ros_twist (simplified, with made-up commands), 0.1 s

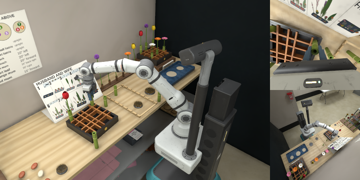R 610 330 125, 0 0 -100, 50 -87 0, 23. Base. Camera -425 988 1034, 56 -59 -58, -74 -67 -2

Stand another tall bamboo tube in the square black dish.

twist: {linear: {x: -0.001, y: 0.000, z: -0.016}, angular: {x: 0.00, y: 0.00, z: 0.00}}
gripper: {position: 0.036}
cmd_vel: {linear: {x: 0.000, y: 0.000}, angular: {z: 0.00}}
